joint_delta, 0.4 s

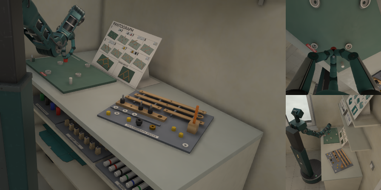R joints 18 38 82 41 -106 119, 575 -87 897, 0 0 -100, -50 -87 0, 3, tips 0 -9 152, 9 5 152, -9 5 152. Torso joints 641. Base. Camera -865 -376 1393, 90 -9 -43, -5 -99 12

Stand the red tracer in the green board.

R501496512502495503497t500508496i490493494m509494495 B538500500
